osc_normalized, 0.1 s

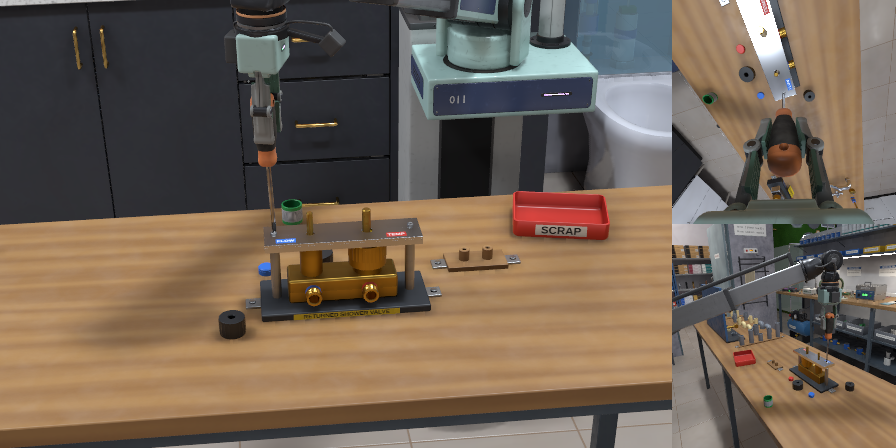R 833 -457 275, 0 0 -100, 96 -27 0, 30. Base. Camera 2130 -461 798, -89 6 -46, 8 100 -2

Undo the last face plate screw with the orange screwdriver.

[0.000, -0.003, 0.000, 0.000, 0.000, -0.347, 0.56, 0.000, 0.000, 0.000]
